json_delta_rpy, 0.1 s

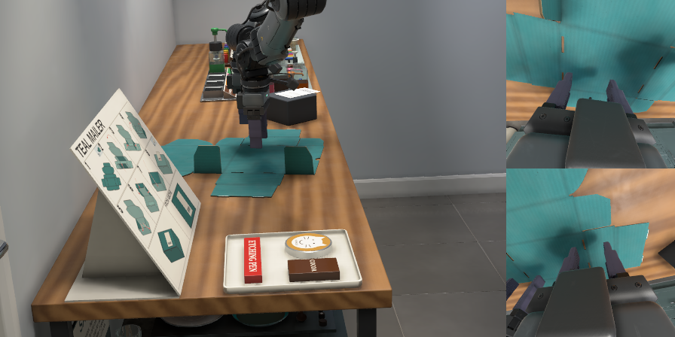R 153 -125 77, 0 0 -100, 1 -100 0, 48. L 89 50 70, 0 -4 -100, 1 -100 4, 67. Base. Camera -267 1851 607, 19 -93 -32, -98 -19 -5

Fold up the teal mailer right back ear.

{"right": {"position": {"x": 13.4, "y": -19.2, "z": -7.9}, "grip": 0.08}, "left": {"position": {"x": 0.8, "y": -0.8, "z": -19.4}, "rotation": {"roll": 0.8, "pitch": 0.0, "yaw": 0.1}, "grip": 0.94}}
